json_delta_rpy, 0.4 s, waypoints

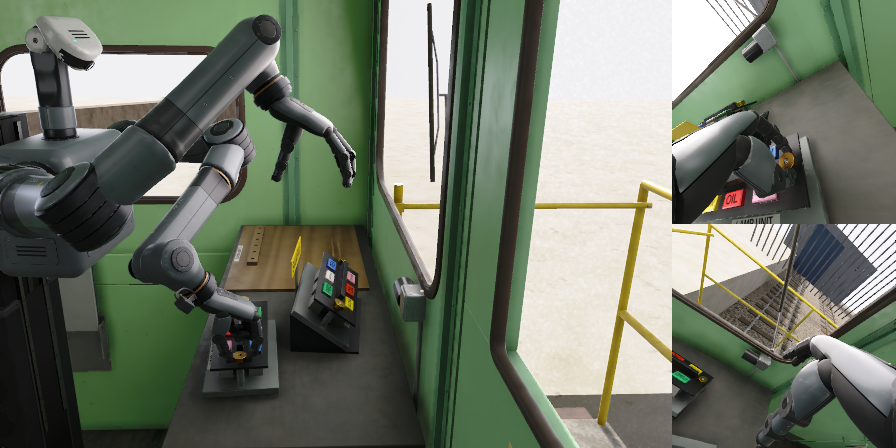R 561 -152 413, 0 0 -100, 100 0 0, 96, tips 17 -13 122, 29 106 123, 6 107 125, -18 107 121. L 429 -178 81, 0 1 -100, -89 -46 -1, 7, tips 17 -29 122, 25 -63 124, 6 -44 72, -13 -40 64. Base. Camera 655 -1095 639, -5 95 -31, 100 6 1

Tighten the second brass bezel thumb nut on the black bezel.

{"right": {"position": {"x": 0.3, "y": 0.6, "z": 0.1}}, "left": {"position": {"x": 2.4, "y": -0.2, "z": 0.2}, "rotation": {"roll": 0.1, "pitch": 0.5, "yaw": -39.2}, "grip": 0.00, "thumb": {"thumb_x": 4.0, "thumb_y": -27.8, "thumb_z": -9.7}, "index": {"index_x": -2.0, "index_y": 26.1, "index_z": -10.9}, "middle": {"middle_x": 0.0, "middle_y": -0.1, "middle_z": -5.0}, "ring": {"ring_x": 0.0, "ring_y": 0.0, "ring_z": -5.0}}, "base": {"forward": -0.1, "left": 0.0, "turn_left": 0.0}}
